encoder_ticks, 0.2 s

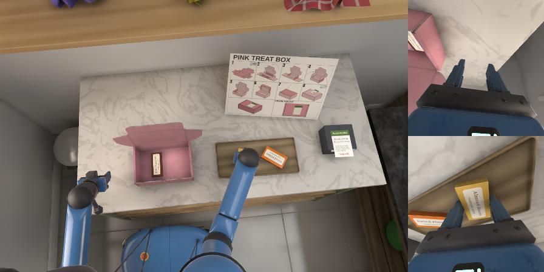R joints 25 4 91 2 -83 -10, 474 -387 24, 20 -5 -98, 25 97 0, 61. L joints -8 -18 125 -5 -79 10, 420 188 115, 47 3 -88, -5 100 0, 50. Torso joints 787. Base. Camera 178 -208 1292, 31 -1 -95, -5 -100 0
2330,2097,3079,2074,1102,1929,61,1956,1841,3471,1987,1149,2166,50,787,0,0,2048

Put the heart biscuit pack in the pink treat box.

2330,2097,3079,2074,1101,1930,59,1956,1841,3471,1987,1149,2166,50,787,0,0,2048
